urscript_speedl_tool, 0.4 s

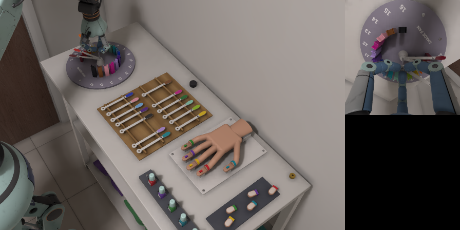R -276 953 1108, 1 100 0, -77 1 64, 10, tips 0 -13 133, 11 6 133, -11 6 133. Base. Camera 1829, 0 77 64, 100 0 0

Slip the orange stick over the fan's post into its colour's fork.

speedl(in_tool([0.000, 0.002, 0.025, 0.00, 0.00, 0.00]), a=5)
rq_move(255)
set_thumb([0.000, 0.000, 0.000])
set_index([0.000, 0.000, 0.000])
set_middle([0.000, 0.000, 0.000])
set_base([0.000, 0.000, 0.000])
